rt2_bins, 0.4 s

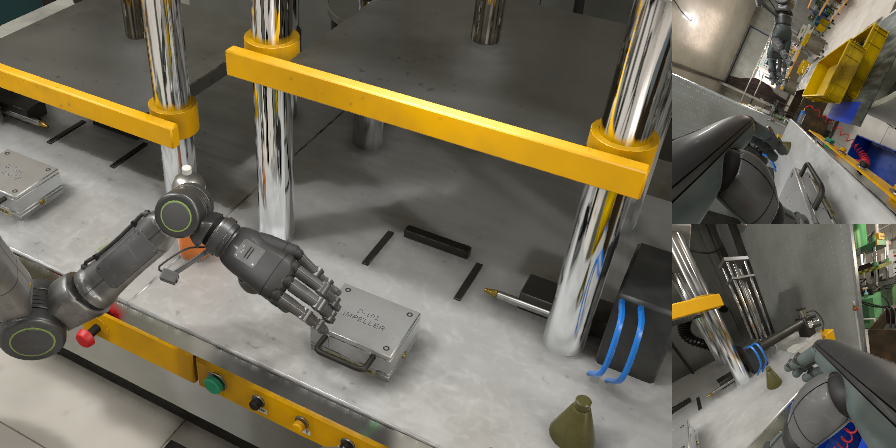R 656 -211 195, 32 75 -58, 94 -29 15, 114, tips 18 -13 147, 25 124 148, 5 125 149, -15 125 145, -33 123 122. L 578 146 129, 57 -5 -82, -41 85 -34, 85, tips 18 -5 148, 25 -107 149, 5 -107 149, -15 -107 145, -32 -106 130. Camera 367 -717 1008, 23 75 -62, 96 -27 3

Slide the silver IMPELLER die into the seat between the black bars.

0 128 128 128 128 128 128 0 128 128 128 128 128 128 128 128 128 128 128 128 128 128 128 139 105 117 148 125 112 65 128 128 128 128 128 128 128 128 128 128 128 128 128 128 128
